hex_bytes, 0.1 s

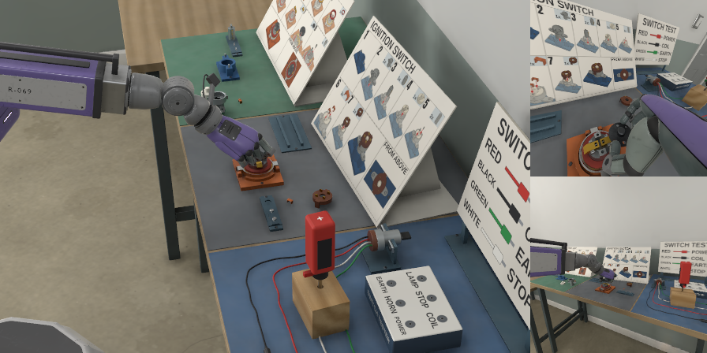R -54 1085 1583, 26 89 37, 83 -1 -55, 14, tips 17 24 104, 17 73 106, 6 33 74, -8 29 67, -17 31 59. Base. Camera 1153, -2 58 81, 100 3 0

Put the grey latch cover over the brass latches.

8377D385B8148027D2FFF800800800800800800800800800800800800800800800800800800
